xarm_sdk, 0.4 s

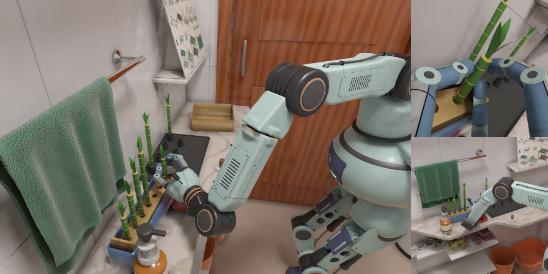R 612 155 116, 67 -74 2, -74 -67 -1, 20, tips 0 -16 148, 16 10 147, -17 10 147. Base. Camera 420 768 594, 10 -85 -51, -99 -12 1
arm.set_servo_cartesian([612.4, 155.3, 116.4, -39.2, -88.7, 171.5])
arm.set_gripper_position(122)
arm.move_thumb(0.0, -15.5, 147.5)
arm.move_index(16.4, 10.4, 147.3)
arm.move_middle(-16.7, 10.4, 147.0)
base.move(0.0, 0.0, 0.0)

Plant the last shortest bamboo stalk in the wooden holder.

arm.set_servo_cartesian([612.2, 155.3, 114.4, -39.1, -88.8, 171.4])
arm.set_gripper_position(126)
arm.move_thumb(0.0, -16.7, 147.6)
arm.move_index(17.8, 11.4, 147.5)
arm.move_middle(-17.4, 11.3, 146.8)
base.move(0.0, -0.2, 0.0)
